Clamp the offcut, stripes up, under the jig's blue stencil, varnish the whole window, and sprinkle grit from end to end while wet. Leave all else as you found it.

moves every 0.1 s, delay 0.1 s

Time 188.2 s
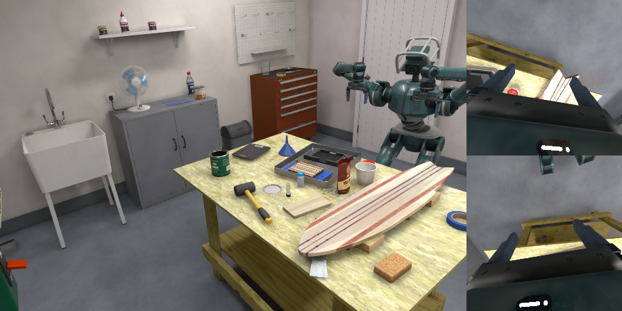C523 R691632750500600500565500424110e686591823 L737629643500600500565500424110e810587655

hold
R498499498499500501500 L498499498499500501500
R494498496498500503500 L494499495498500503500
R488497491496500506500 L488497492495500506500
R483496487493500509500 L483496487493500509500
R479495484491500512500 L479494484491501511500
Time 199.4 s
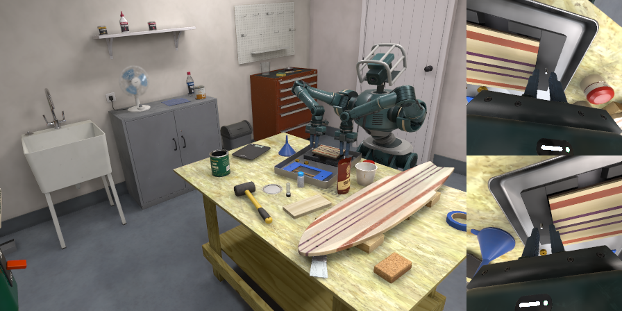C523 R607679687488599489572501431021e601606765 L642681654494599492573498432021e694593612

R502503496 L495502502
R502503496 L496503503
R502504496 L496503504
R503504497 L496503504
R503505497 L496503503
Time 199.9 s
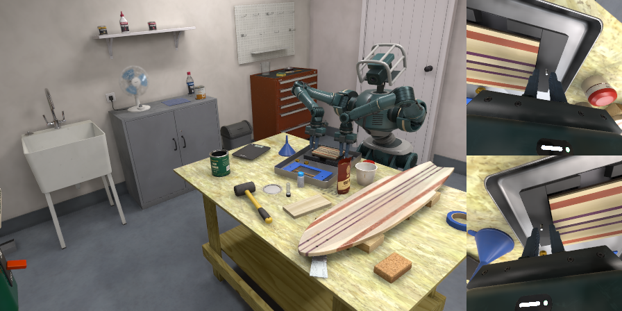C523 R607681687488599488572500431020e601607764 L642683654494599491574498432021e693594612

R503505497 L496503503
R503505496 L496504503
R503505496 L497504503
R503505497 L497503503
R504504497 L496503504
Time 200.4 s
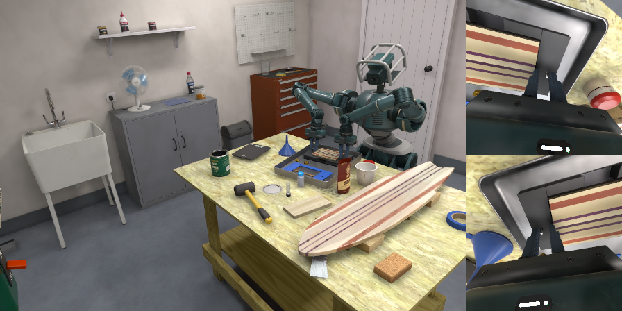C523 R607684687488599488572500431021e600608764 L642686654494599491574498432021e692595612

R504503497 L496503504
hold
L496500503
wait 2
R502500497 L497500502501500502497
R501500498 L498500501
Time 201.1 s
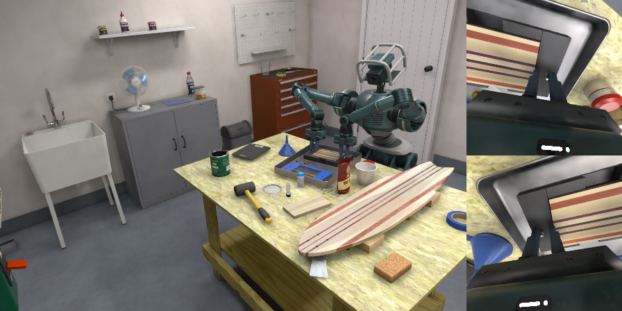C523 R607685687488599488572500431021e600609764 L642687654494599491574499432017e691595612

R500500500499499498497 L500500499
R499500501 L501499498
R499498501 L501496498
R499494501 L501491499
R498485501 L500481499
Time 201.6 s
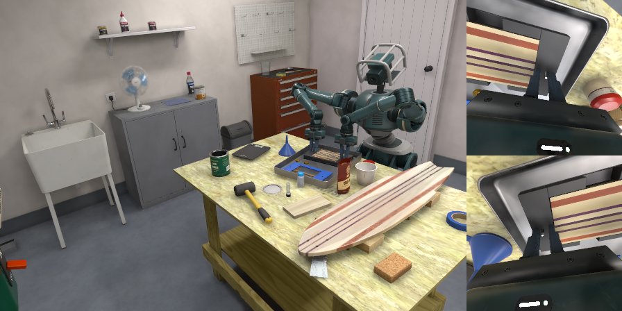C523 R607684687490599487573498432018e600609765 L642685653493599492574500432018e693595611

R498477501500500500517 L498474497500500500540
R497473503501500499500 L489476489501501500540
R495472506503500498500 L477483479501501500540
R491471511505500495500 L467491470501501500540e497509496
R488474515507499492500 L462498466500501500534e491513498
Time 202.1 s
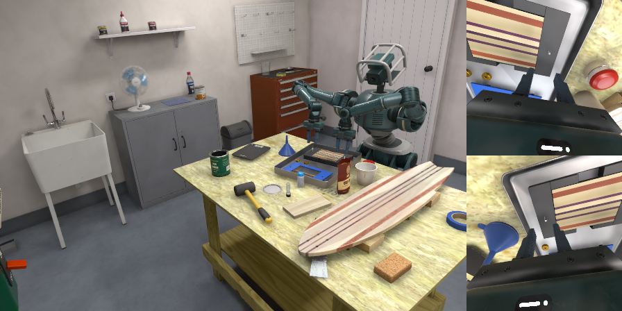C523 R605671689492599490573499432035e602606768 L635674646492599493573501432045e697594609

R489480514506499493500 L459500464500502500500e487517499
R493488509505499495500 L458501465501502500500e485518501
R496493505 L458501464e482519504
L459501464500501500500e480520508
L461500467500502501500
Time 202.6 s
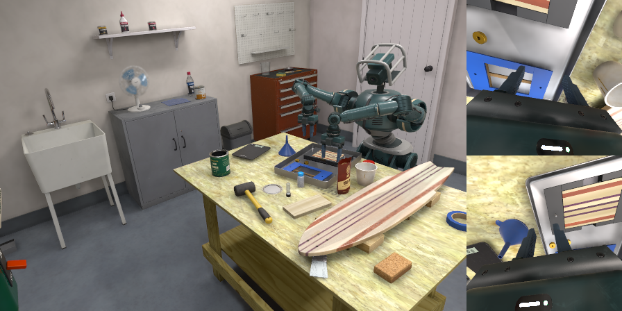C523 R601663695502600498574498433035e603604770 L614675625493600495571501430075e690603609

L465500470500502501500
L473500477
L482501485
L491500493
L497500498500500500500
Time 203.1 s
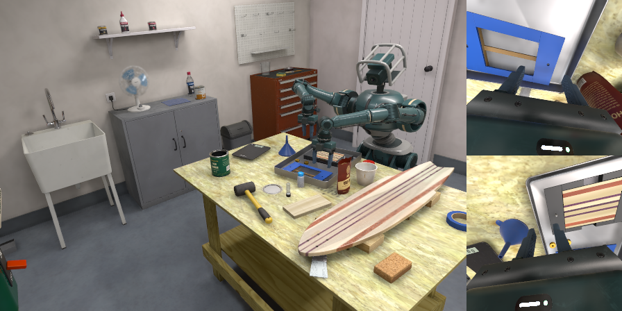C523 R601663695502600498574498433035e603604770 L600675612492600495570502428075e679613615

hold
hold
hold
L500507500500500500493
L500514499
L500521498500500499500
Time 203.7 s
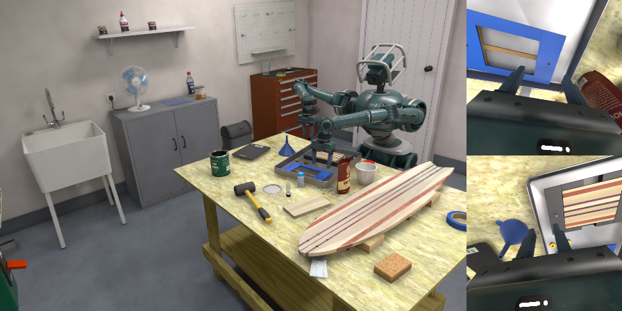C523 R601663695502600498574498433035e603604770 L599676612492600495570502428073e678614615

L500525498
L500523499500500499500
L500519499
L500515499
L500512500
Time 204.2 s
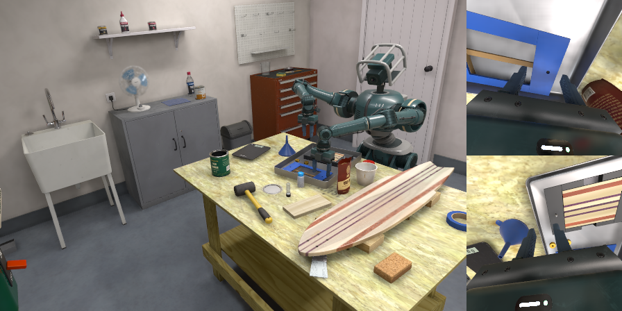C523 R601663695502600499574498433035e603604770 L599687611494600495570501428068e677620615

L500506500
hold
hold
L500500500500500500476
hold
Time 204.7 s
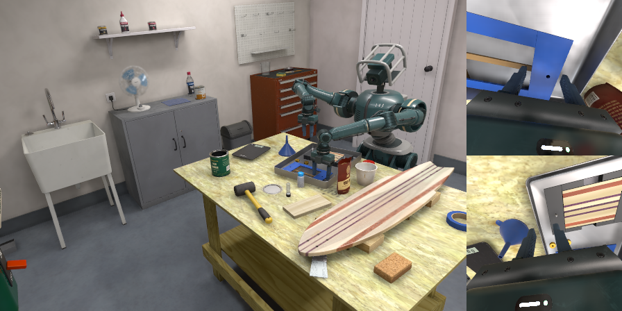C523 R601663695502600498574498433035e603604770 L600691611494600495570501428068e676622615

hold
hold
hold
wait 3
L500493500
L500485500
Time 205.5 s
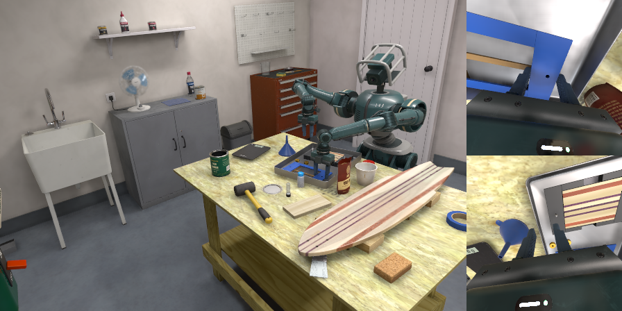C523 R601663695502600499574498433035e603604770 L600691611494600495570501428052e676622615

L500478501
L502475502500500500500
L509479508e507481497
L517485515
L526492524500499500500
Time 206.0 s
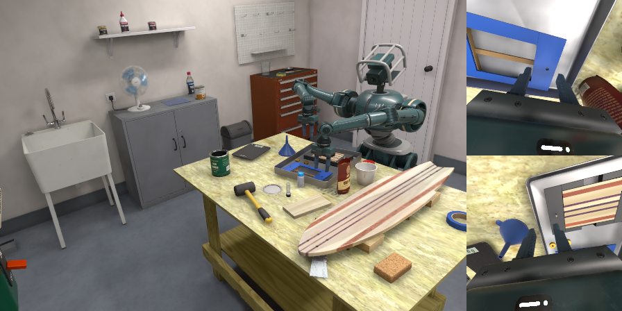C523 R601663695502600499574498433035e603604770 L601680612494600495570501428046e678615615

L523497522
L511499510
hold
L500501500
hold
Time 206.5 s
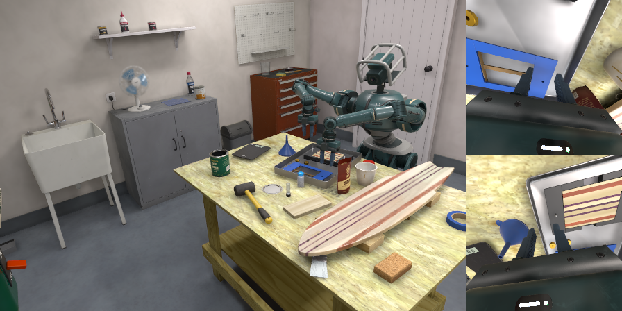C523 R601663695502600499574498433035e603604770 L609678620494600495570501429044e685609610

hold
L496503496500500500524
L491507492
L486512487501501499500
L483515484
